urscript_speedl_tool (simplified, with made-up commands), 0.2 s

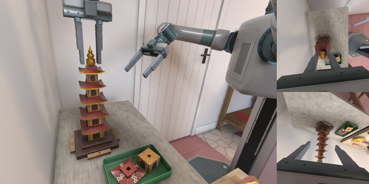R -2 128 591, -57 64 -52, 68 0 -74, 110. L -150 71 453, -1 100 1, 88 0 48, 40. Base. Camera 396, 2 35 93, 100 -6 0

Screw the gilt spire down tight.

right: speedl(in_tool([0.000, 0.000, 0.000, 0.00, 0.00, 0.00]), a=5)
right: rq_move(37)
left: speedl(in_tool([0.003, 0.000, -0.003, 0.00, -0.02, 0.00]), a=5)
left: rq_move(175)
set_base([0.000, 0.000, 0.00])
